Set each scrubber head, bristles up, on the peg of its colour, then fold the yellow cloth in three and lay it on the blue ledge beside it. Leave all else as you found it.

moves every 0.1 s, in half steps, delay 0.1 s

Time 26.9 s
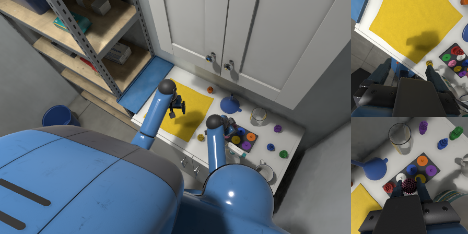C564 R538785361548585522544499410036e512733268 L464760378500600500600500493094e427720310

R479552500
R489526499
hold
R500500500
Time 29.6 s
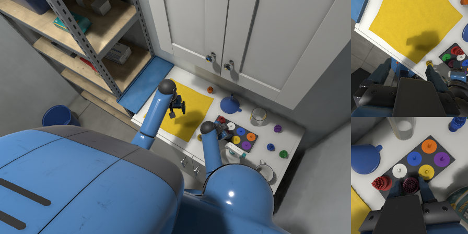C564 R534795362547585523544500410048e512733269 L464760378500600500600500493094e427720310

R539412483490512509500
R552418479490516514500
R566434470492516515500
R579448464495514518500
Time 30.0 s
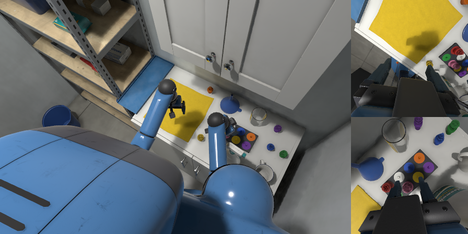C564 R543777358541590514535498406048e514733271 L464760378500600500600500493094e427720310

R585466458498512520500
R586482455502510518500
R588496455505508515500
R590506452504506513500
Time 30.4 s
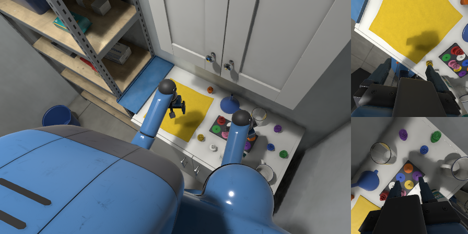C564 R562770348528595511527503404048e517733270 L464760378500600500600500493094e427720310

R588518453504506511500
R587530457502504508500
R586542461499504504500
R583550465497504503500
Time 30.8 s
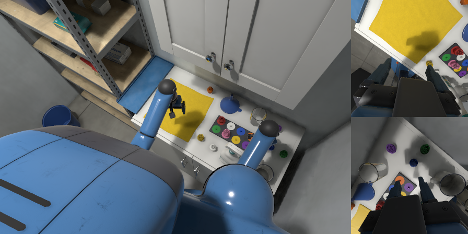C564 R582775338520597513524508403048e521733270 L464760378500600500600500493094e427720310

R580558468494504502500
R577564473491504499500
R565560481491504497500
R550548486492504496500
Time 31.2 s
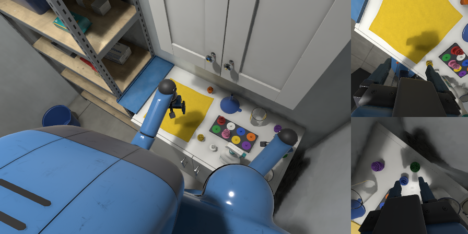C564 R599789331519598507520503402048e529731275 L464760378500600500600500493094e427720310

R530530490495502497500
hold
R500500500
hold
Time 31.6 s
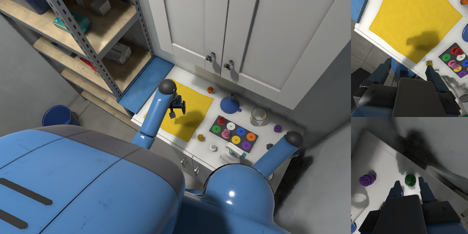C564 R605794330520598504519500402048e532730276 L464760378500600500600500493094e427720310

hold
hold
R501500502
hold
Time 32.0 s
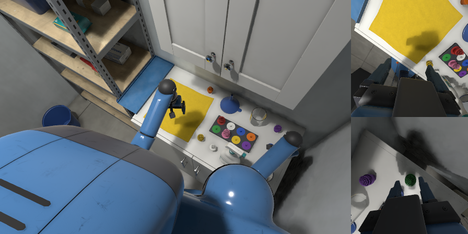C564 R605794330520598504519500402048e531730276 L464760378500600500600500493094e427720310

hold
R500504500
R497522499
R497544497
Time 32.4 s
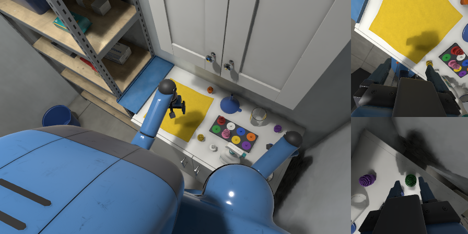C564 R605796330521598504519500402048e532730276 L464760378500600500600500493094e427720310

R499552496
R499546498500502500500
R500526500
R500508500
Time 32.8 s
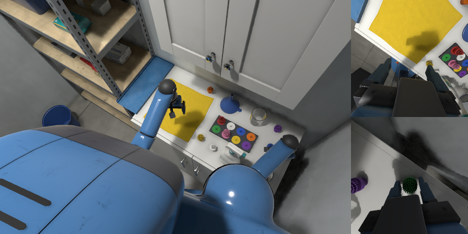C564 R604806330520598504518500402048e533730277 L464760378500600500600500493094e427720310

hold
hold
hold
R500500500500500500478
hold
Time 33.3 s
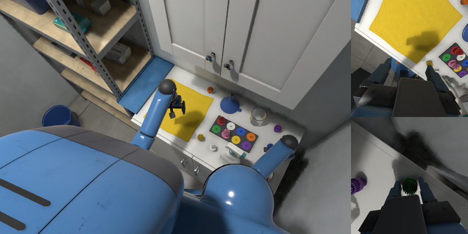C564 R604806330520598504518500402048e533730277 L464760378500600500600500493094e427720310

hold
hold
hold
hold
R497494499
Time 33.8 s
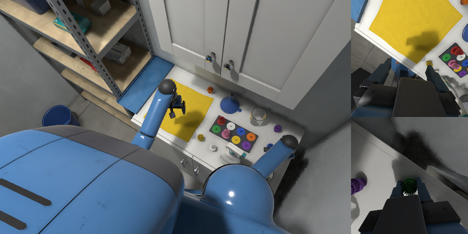C564 R604806330520598504518500402037e533730277 L464760378500600500600500493094e427720310

R496470499
R489444504501500502500
R463430510504502505500
R438426516509506508500
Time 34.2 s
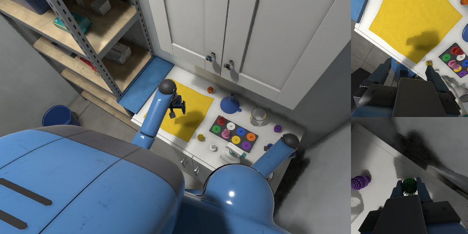C564 R602798330520598505518501402037e529731275 L464760378500600500600500493094e427720310

R424428518509506510500
R421432522508504510500
R418438525507504508500
R415444530506504506500
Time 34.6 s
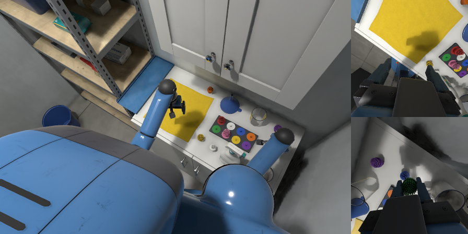C564 R586782335514598511514509401037e522733270 L464760378500600500600500493094e427720310

R412456533504504505500
R409466536
R405476539499498498500
R406486541498496494500
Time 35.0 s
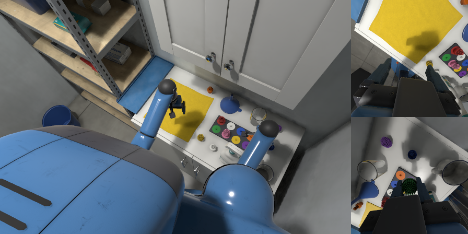C564 R566773342513598513512511401037e517733269 L464760378500600500600500493094e427720310

R405498539498494492500
R405508539499492490500
R407518539499490490500
R410526540497486490500
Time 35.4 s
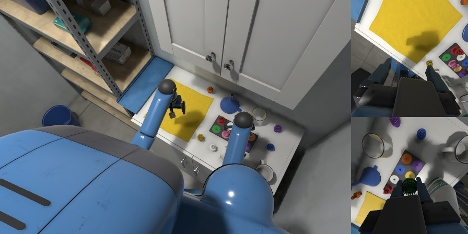C564 R546773351520597512518508402037e514733269 L464760378500600500600500493094e427720310

R417538544496482493500
R425550547494480496500
R434560551494478500500
R445566550492478502500
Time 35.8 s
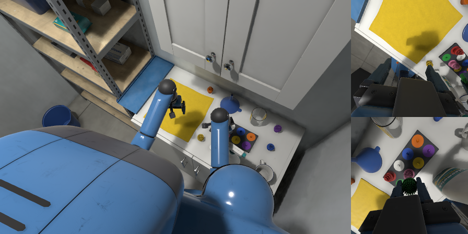C564 R528782361523597510531503405037e513732277 L464760378500600500600500493094e427720310

R459560543494480506500
R474546531496484506500
R488526516499492504500
hold
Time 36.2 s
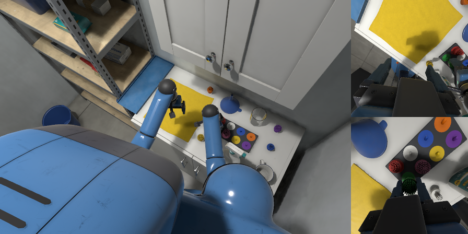C564 R520794370519598508543499410037e512730285 L464760379500600500600500493094e427720310

hold
hold
R502514499
R503528501
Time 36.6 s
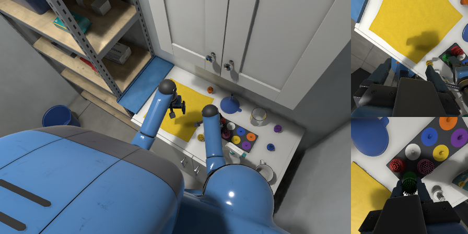C564 R520795370519598509544500410037e512730285 L464760378500600500600500493094e427720310

R501528502
R501522502
R500518500
R499514498
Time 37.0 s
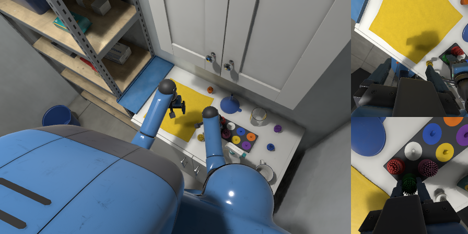C564 R520801370519598509543500410037e512730286 L464760378500600500600500493094e427720310

R499508498
hold
hold
R500500500500500500514
R500500500500500500511
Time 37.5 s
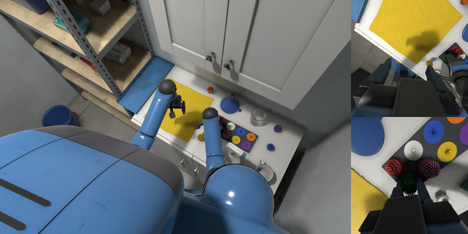C564 R520803370519598509543500410037e512730286 L464760378500600500600500493094e427720310

hold
hold
R500494500
R500470500
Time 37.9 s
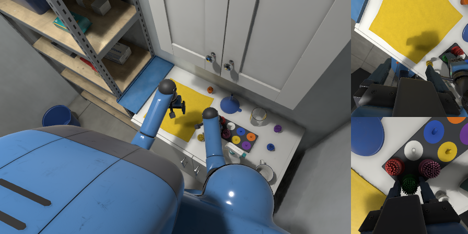C564 R520803370519598509543500410047e512730286 L464760378500600500600500493094e427720310

R504442499500498500500
R517422494497488499500
R535412491495478497500
R550416486495472497500
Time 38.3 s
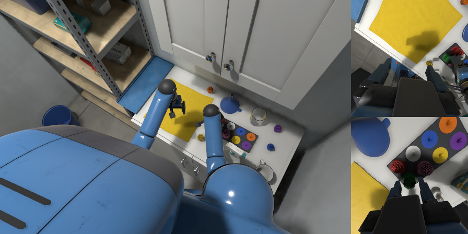C564 R523789369519598509549499413048e513731283 L464760378500600500600500493094e427720310

R561424482497468499500
R572434481500464500500
R577444479501464502500
R579456477504466505500
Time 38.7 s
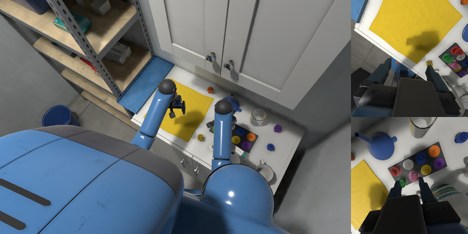C564 R537773365516598513569499428048e516731280 L464760378500600500600500493094e427720310

R581466478509466508500
R582476480511468507500
R583486484511468507500
R584496485513468506500
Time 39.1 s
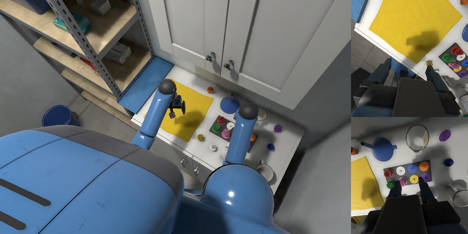C564 R555766360506597523585507448048e521732277 L464760378500600500600500493094e427720310

R583504490514468504500
R580514495515468501500
R578522500515468499500
R575532505516470497500
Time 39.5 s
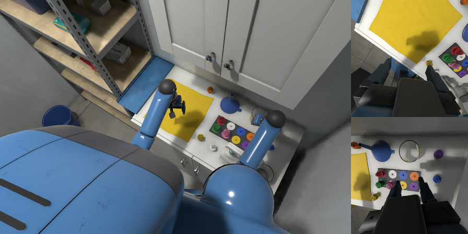C564 R573768359495594533595515472048e528730279 L464760378500600500600500493094e427720310

R573542510517470494500
R570552515516470491500
R568558520517470488500
R564564523517470486500
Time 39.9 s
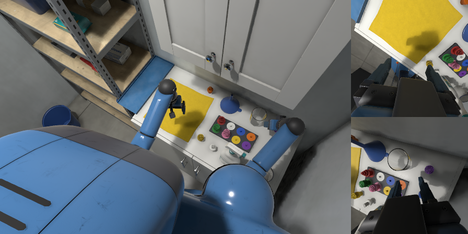C564 R589778361490590543599512497048e537727282 L464760378500600500600500493094e427720310

R561566526516472484500
R550558524513478487500
R535544516510486491500
R518522509504492492500
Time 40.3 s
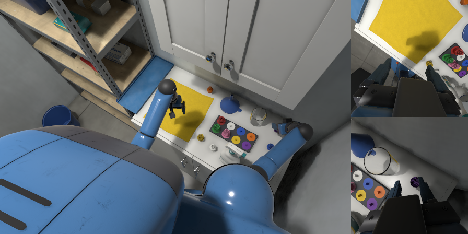C564 R602792366489585551599503517048e548721288 L464760378500600500600500493094e427720310

R503506503
hold
hold
hold
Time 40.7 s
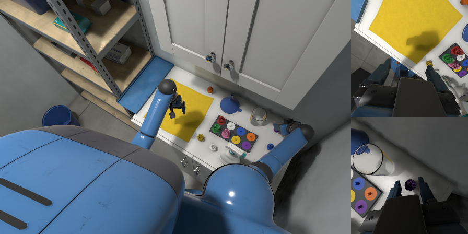C564 R603793367490585551598500519048e549721289 L464760378500600500600500493094e427720310

hold
R499516498503500501500
R499532496
R501538496
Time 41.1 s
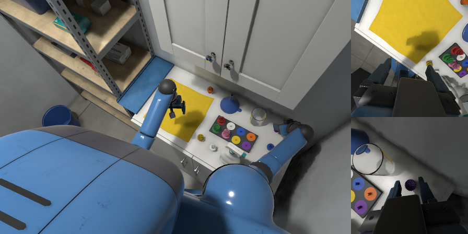C564 R603796367490585552598500519048e550720290 L464760378500600500600500493094e427720310

R501540497500502500500
R500536500
R500530500
R500516500
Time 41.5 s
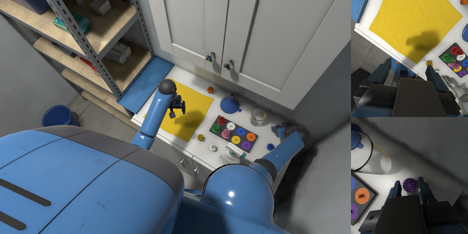C564 R603805367490585552598500519048e554717293 L464760378500600500600500493094e427720310

R499504498
hold
hold
hold
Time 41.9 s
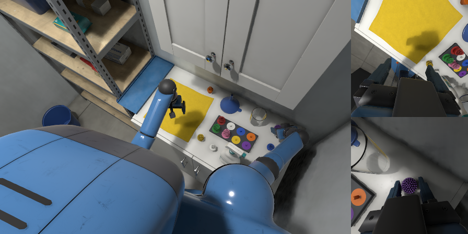C564 R603806366490585552598500518048e554717293 L464760378500600500600500493094e427720310

hold
R500500500500500500478
hold
hold
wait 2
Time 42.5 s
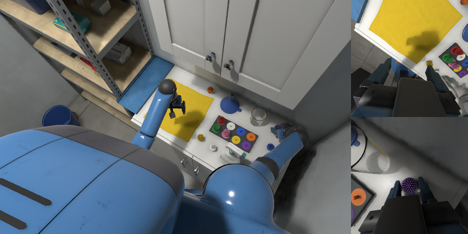C564 R603806366490585552598500518038e554717293 L464760378500600500600500493094e427720310

hold
R497486499500498500500
R492460496497496499500
R474456485495488497500
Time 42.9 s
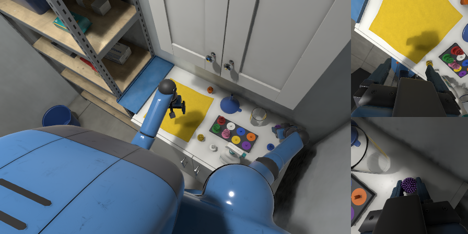C564 R603804366490585552598500519036e551719291 L464760378500600500600500493094e427720310

R449472472491476497500
R432488465490466495500
R428494465490464495500
R428496465491464499500
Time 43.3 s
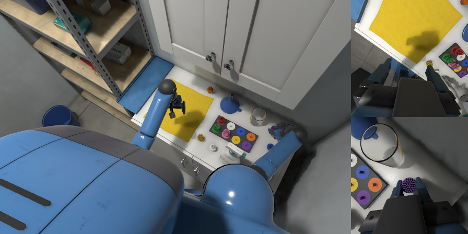C564 R591798360484589544593498538036e540726284 L464760378500600500600500493094e427720310

R428494465494462502500
R428494465499462503500
R425492463502462506500
R426492465504462507500
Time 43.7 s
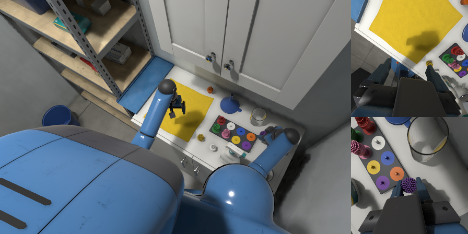C564 R575797353473590535578500562036e532730278 L464760378500600500600500493094e427720310

R426492467507464508500
R436492470508468510500
R450494476507476508500
R468496485506484504500
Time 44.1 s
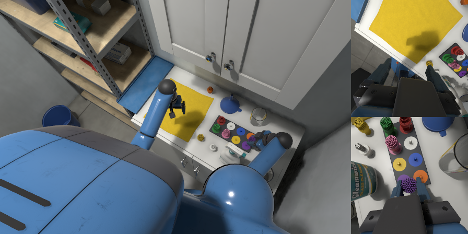C564 R560795346459586530560500580036e526732273 L464760378500600500600500493094e427720310

R485498492
hold
R500500500
hold
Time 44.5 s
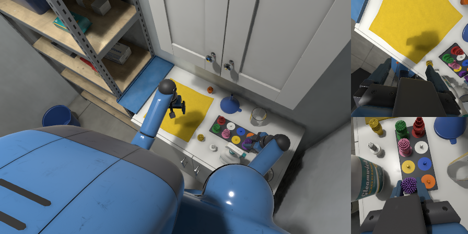C564 R557794344457585530556500583036e526732273 L464760378500600500600500493094e427720310

R500508500
R502522499
R502528499
R502526499
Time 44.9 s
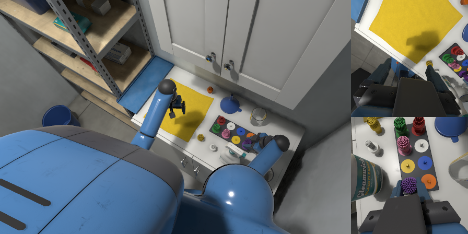C564 R557799344456585530556500583036e526732273 L464760378500600500600500493094e427720310

R502520499
R500516500
R500512500
hold
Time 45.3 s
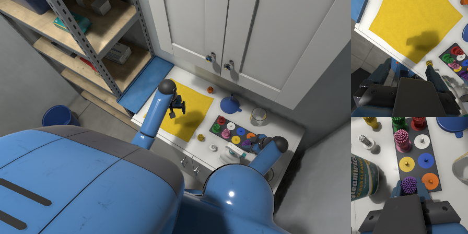C564 R558802344456585530556500583036e527731274 L464760378500600500600500493094e427720310

hold
R499500498500500500500
hold
R500500500500500500514
R500500500500500500512
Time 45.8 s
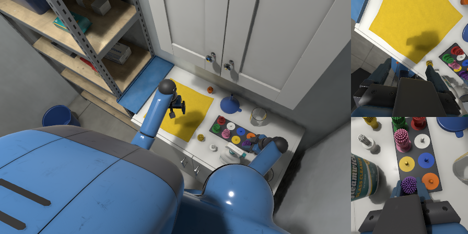C564 R558802344456585530556500583036e527731274 L464760378500600500600500493094e427720310

hold
hold
hold
hold
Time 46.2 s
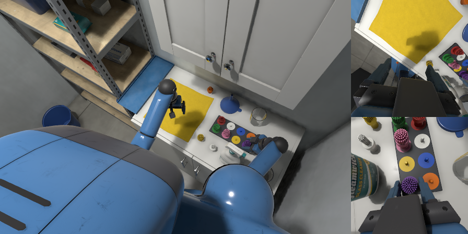C564 R558803344456585530556500583048e527731274 L464760378500600500600500493094e427720310

R500484500
R500454500
R501430497497506499500
R501418497493514498500
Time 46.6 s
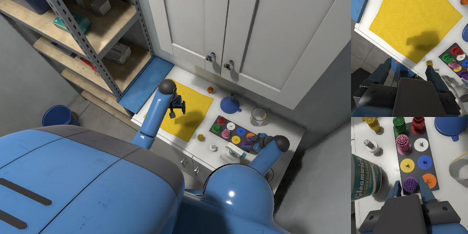C564 R558794344458585530558500582048e525732272 L464760378500600500600500493094e427720310

R501422497489524497500
R502430499488530495500
R502438499488532495500
R501444502487534494500
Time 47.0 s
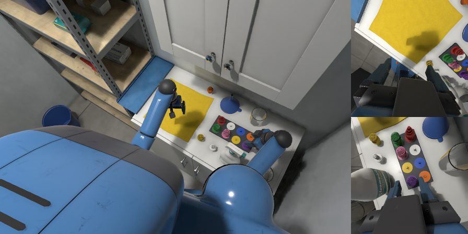C564 R558778344467589531574504568048e522733269 L464760378500600500600500493094e427720310

R499444504489536493500
R496444506492534494500
R497444505494534496500
R497444505496536495500
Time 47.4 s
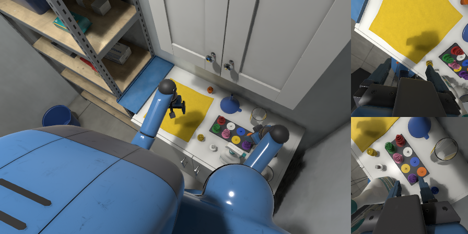C564 R558765345480593532589504545048e519733268 L464760378500600500600500493094e427720310

R497442505499536496500
R496442506501536497500
R496448508503532497500
R497460505503524497500
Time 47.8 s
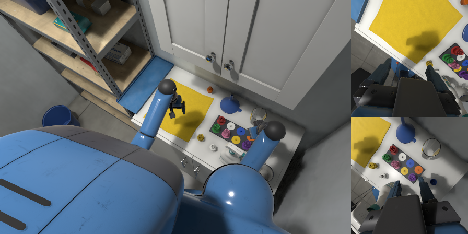C564 R557753346492593536598501519048e518733268 L464760378500600500600500493094e427720310

R499474503502516499500
hold
hold
hold
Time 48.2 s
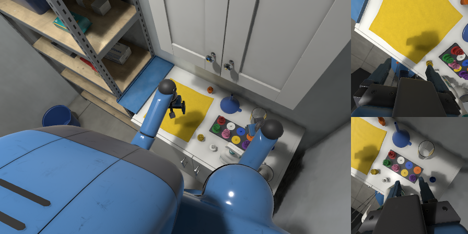C564 R557750347495593537599500512048e518733268 L464760378500600500600500493094e427720310

B501502501
B506509503
R498498501 B513520507
B520530512
